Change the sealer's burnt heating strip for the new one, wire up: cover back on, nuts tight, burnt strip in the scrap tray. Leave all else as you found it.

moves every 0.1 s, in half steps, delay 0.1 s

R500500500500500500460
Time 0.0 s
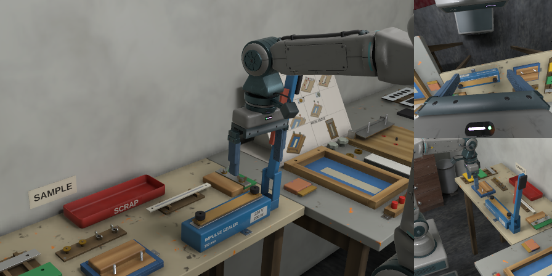C524 R529625498500600499419500441110e592555438

R497502503500518500460
R490508507500544500460
R483514511500560500472
R477518514500564500500
R472520517500566500500
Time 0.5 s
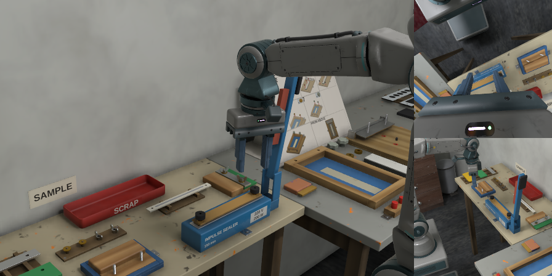C524 R526627500500600499404500471046e590555440

R468524519500566500500
R462528521500566500500
R459530524501566501500
R458532526501566501500
R459532524501564501500
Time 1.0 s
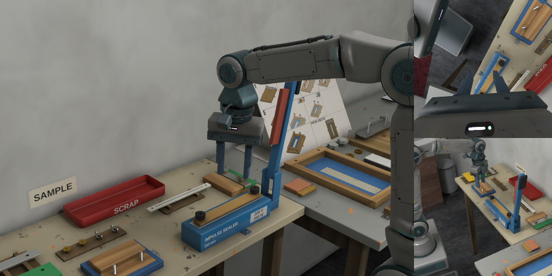C524 R516634506501600499405501532046e582556449

R459532524500564500500
R459532524500566500500
R461532526501566501500
R465534521501566501500
R470536516500566503500
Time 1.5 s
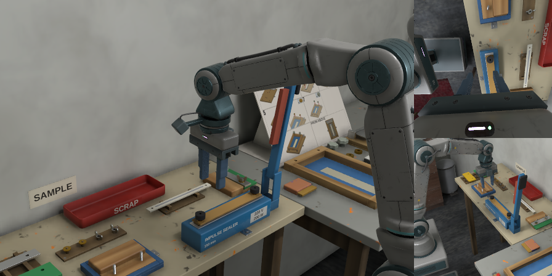C524 R505643512501600500441500580046e572559458

R477538514499566501500
R484536510500566500500
R492534506500566500500
R496526501501564501500
R499520501501564501500
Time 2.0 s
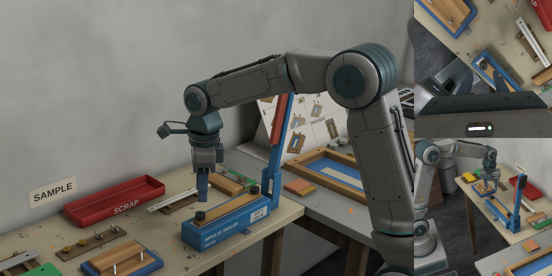C524 R501653515500600499499501600046e565562462

R500512500500548500500
R501506499500522500500
hold
R500498500
hold
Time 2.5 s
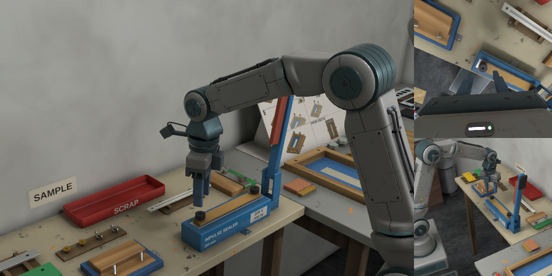C524 R501655515500600500526500596046e563563462

R500510500500510500500
R500528500500524500500
R499542501500532500500
R499546501500534500500
R500542500500524500500
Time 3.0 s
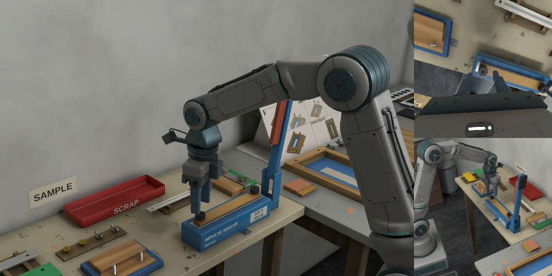C524 R501662515500600500543500590046e561564463

R500532500500510500500
R500520500
R500508500
hold
hold
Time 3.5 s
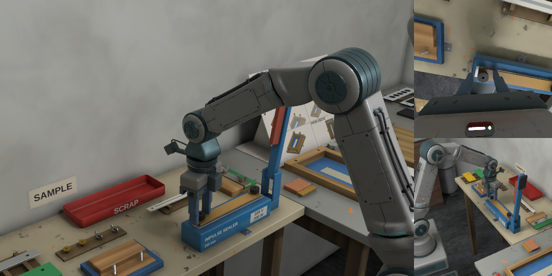C524 R501668515500600500550500587046e558565464

R500500500500500500460
R500500500500500500460
R500500500500500500472
hold
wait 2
R500500500500456500500
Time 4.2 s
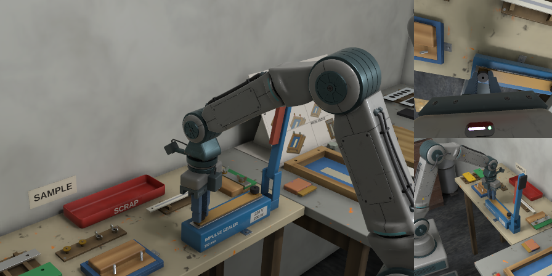C524 R501668515500600500550500587023e558565464

R500500500500412500500
R500500500500396500500
R500500500500394500500
R500500500500394500500
R500500500500394500500
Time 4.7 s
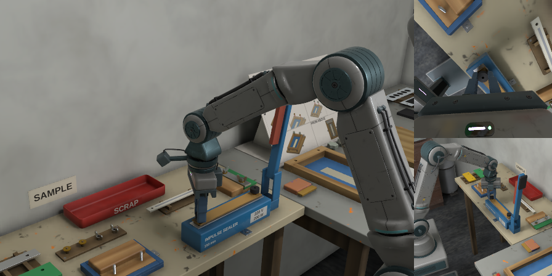C524 R501668515500600500472500596022e560565467

R500500500501394499500
R500500500501392499500
R500500500501392499500
R500500500500394500500e517502520
R500500500500394500500
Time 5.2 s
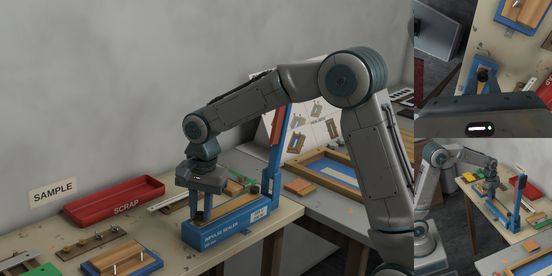C524 R501668515500600500404500528022e563565470

R500500500500394500500
R500500500501394499500
R500500500501394499500
R500500500501394499500
R500500500500394497500
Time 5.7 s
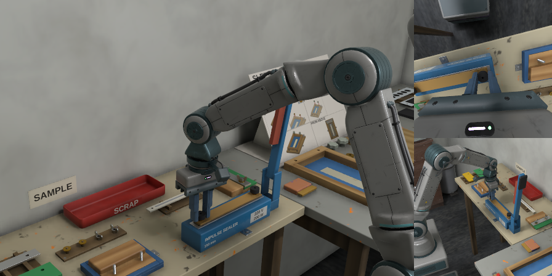C524 R501668515500600500424500435022e567566475

R500500500500394497500e516506524
R500500500501394499500
R500500500501394499500
R501500501501392499500
R501500501501392499500
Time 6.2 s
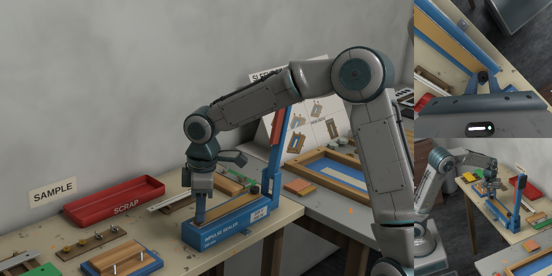C524 R500667515500600500513500401022e571568481

R501500501501394499500
R501500501501394499500e519512530
R501500501501394499500
R501500501501394499500
R501500501501394499500
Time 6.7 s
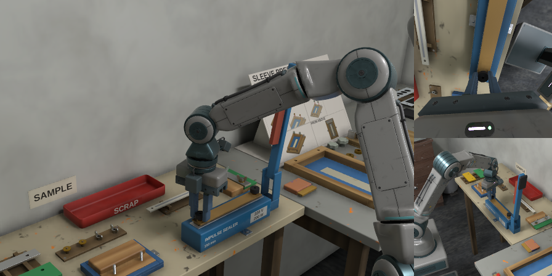C524 R500667515500600499590500457022e575571488

R501500501501394499500
R501500501501394499500e521524538
R501500501500394500500
R501500501500394500500
R501500501501394499500
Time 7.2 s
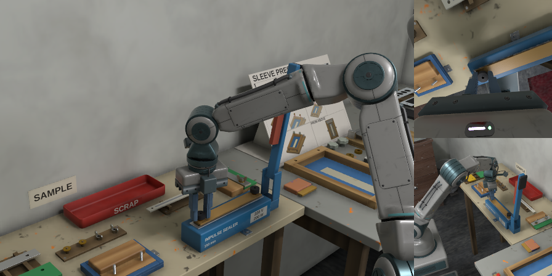C524 R500667515500600500585500552022e581576497

R501500501501402499500
R500500503500438497500
hold
hold
hold
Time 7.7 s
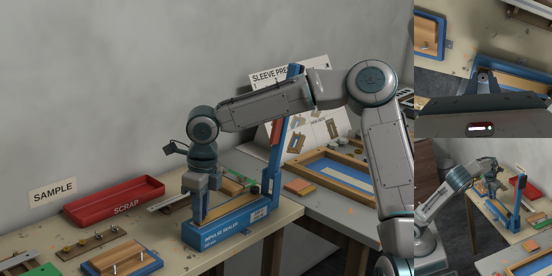C524 R500667515500600499543501590022e583582504

R501500501500516500511
R501500501500536500500
R500500500500568500500
R499500499500596500500
R499500499500608500500
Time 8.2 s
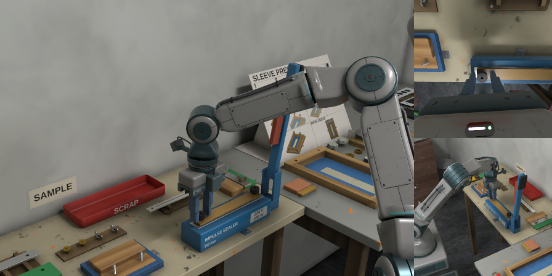C524 R501667515500600499573501569033e583579501

R500500500500610500500
R500498500501612501500e481476465
R500498500500612500500
R500500500500610500500
R500500500500610500500
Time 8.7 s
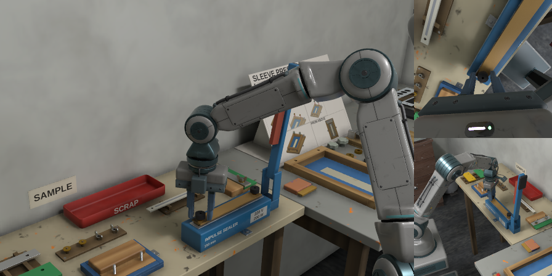C524 R501667515500600500596500472033e577572491

R501500499501612501500
R500500500500612503500
R499498499499610501500
R500498500500610500500
R500500500500610500500
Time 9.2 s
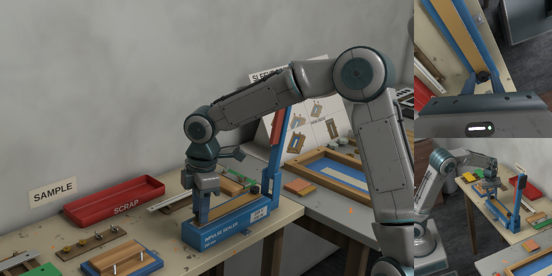C524 R500667515500600500525500403033e572568482

R500500500499610501500
R500500500499610501500
R500500500500612500500
R500500500500612500500e490496484
R500498500500610500500
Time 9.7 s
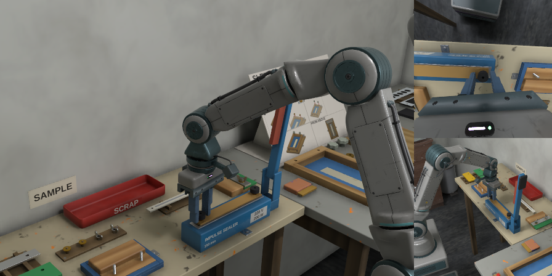C524 R500667515500600500429500429033e567566476

R501498499499610501500
R500500500501610501500
R500500500500612500500
R500500500499612501500
R500500500499610501500
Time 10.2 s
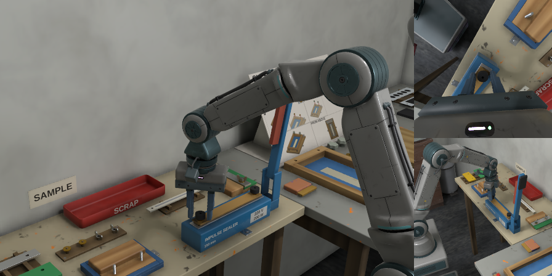C524 R500667515500600500406500535033e563565471

R501500499500610500500
R500500500500610500500
R500500500501610501500
R500500500501612501500
R499500499499612501500
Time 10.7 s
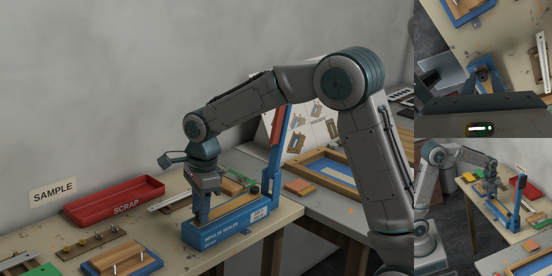C524 R501667515500600500472500596033e561565467

R500500500499610501500
R500500500500602500500e494500492
R500498500500566500500
hold
hold
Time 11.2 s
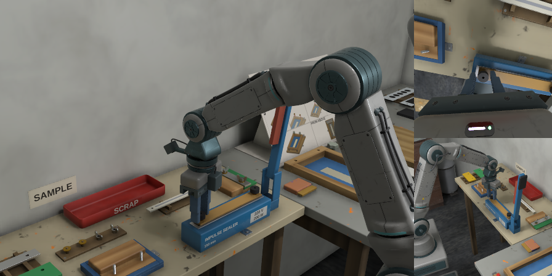C524 R500667515500600500550500587033e558565464

hold
R500500500500484500467
R500500500500466500500
R500500500500434500500
R500500500501404499500
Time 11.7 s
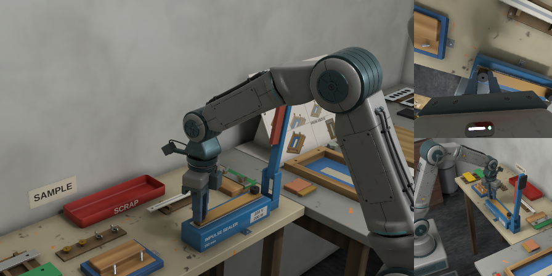C524 R500667515500600500534500594022e559565465

R500500500501392499500
R500500500500390500500
R500500500500388500500
R500500500501388499500
R500500500501388499500
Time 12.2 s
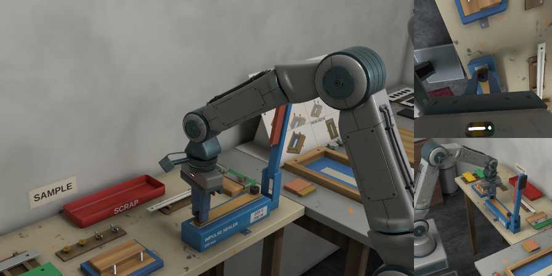C524 R500667515500600500438500578022e562565468

R500500500501390499500
R500500500501390499500
R500500500501388499500e517502520
R500500500501388499500
R500500500501388499500
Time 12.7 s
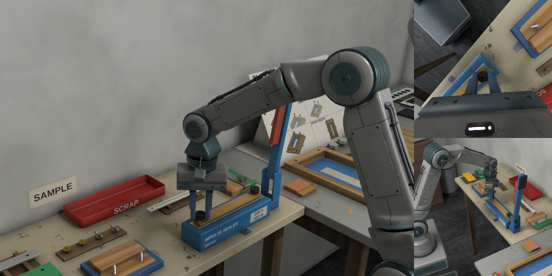C524 R501667515500600500401500486022e565566472

R500500500501388499500
R500500500501390499500
R500500500501390499500
R500500500501388499500
R500500500501388499500
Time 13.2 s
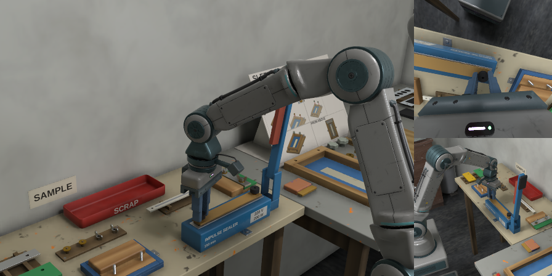C524 R501667515500600499471499404022e569567478

R499500499501390499500e516508527
R499500499501390499500
R499500499501388499500
R499500499501388499500
R499500499501390499500
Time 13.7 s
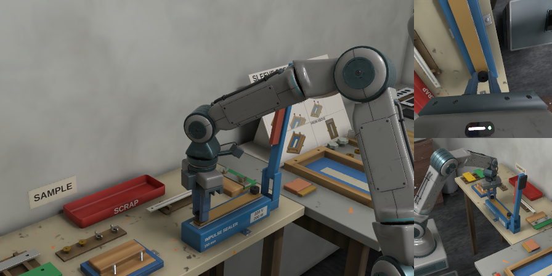C524 R501667515500600499568500427022e574569485

R499500499501390499500
R500500497501388499500e521518535
R500502497500388500500
R500502497500390500500
R500502497500390500500
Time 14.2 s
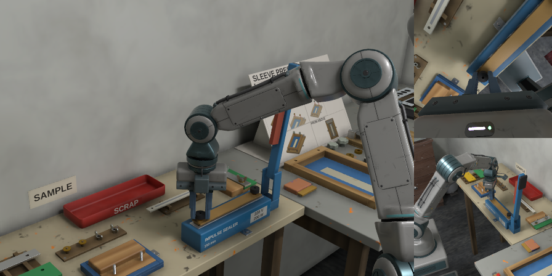C524 R500667515500600500599500511022e578573492

R500502497499388499500
R500502497500388497500
R500502497500396497500
R501502499499436499500
R501502499499476499500
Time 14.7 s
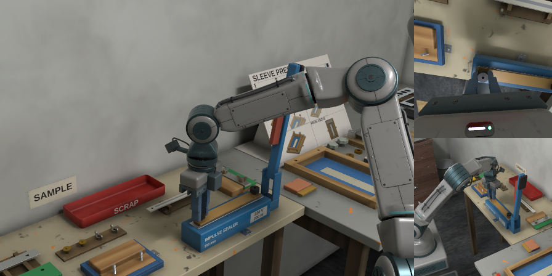C524 R500667515499600500547500588022e583580502

hold
hold
R501502499500516500511
R501502499500536500500
R500500497499568499500
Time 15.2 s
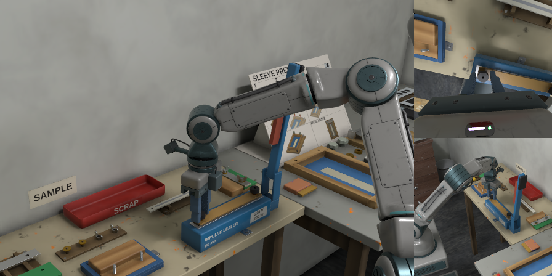C524 R500667515499600500550500587033e583580503

R499500499499596499500e484478470
R500498500500608500500
R501498501501610501500
R500498500501610501500
R499500499500610500500
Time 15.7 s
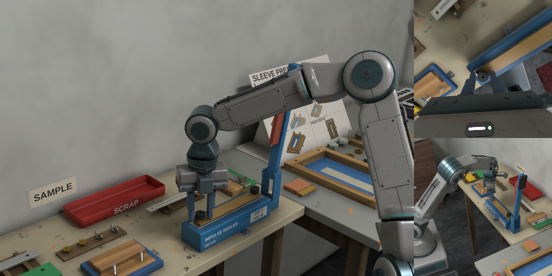C524 R501667515500600500599500514033e579574494

R500500500499612501500
R500500500500612503500
R500500500501610501500
R500500500500610500500
R500500500499610501500
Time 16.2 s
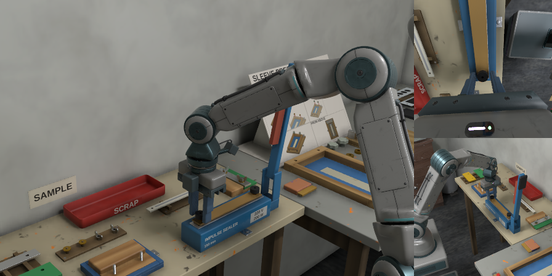C524 R500667515500600500554500416033e573568483

R501498501499610501500
R503500500500612500500e487494482
R500500500500612500500
R500500500499610501500
R500500500499610501500
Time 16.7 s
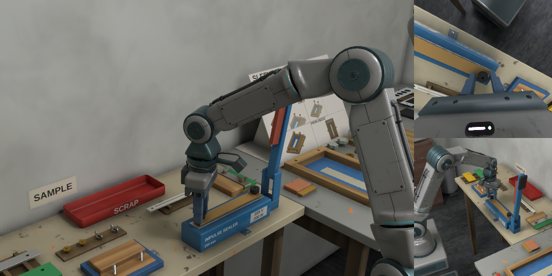C524 R501667515500600500464500407033e570567478

R500500500500610500500
R500500500500610500500
R500500500500612500500
R501500499499612501500
R500500500499610501500
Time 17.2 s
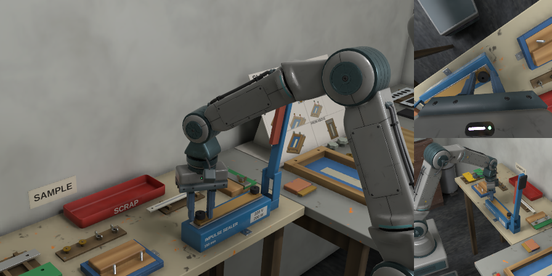C524 R501667515500600500401500484033e565566473

R500500500500610500500
R500500500500612500500
R500498500501612501500
R501498501501610501500
R500500500499610501500
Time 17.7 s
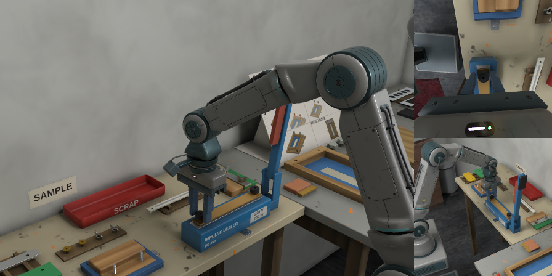C524 R501667515500600500436500577033e562565468

R500502500499610501500e491500492
R500500500500610500500
R500500500500612500500
R499500499500604500500
R500500500500564500500
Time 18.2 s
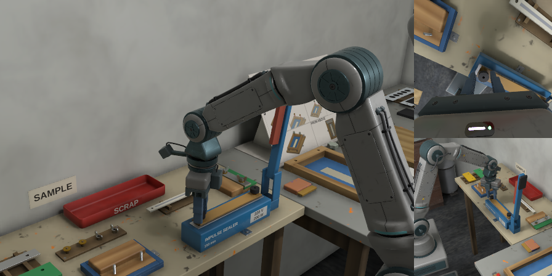C524 R501667515500600500533500595033e559565465

R501500501500524500500
hold
R500500500
R499500499500496500467
R500500500500484500500
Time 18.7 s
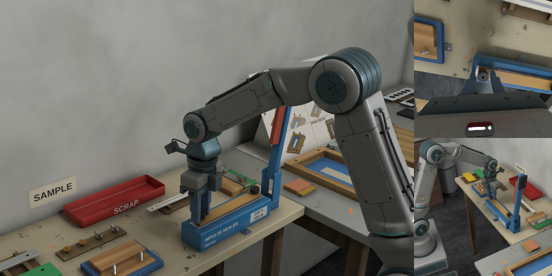C524 R501667515500600500550500586033e558565464

R500500497500466500500
R500500497500434500500
R500500497500404500500
R500500497500390500500
R500500497500388500500
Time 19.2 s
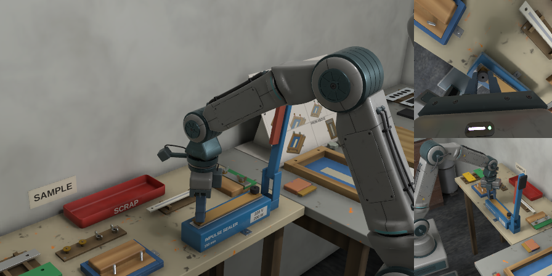C524 R501667515500600500496500600022e560565465

R500500497501388499500
R500500497501388499500e516502518
R500500497501388499500
R500500497500388500500
R500500497500386500500
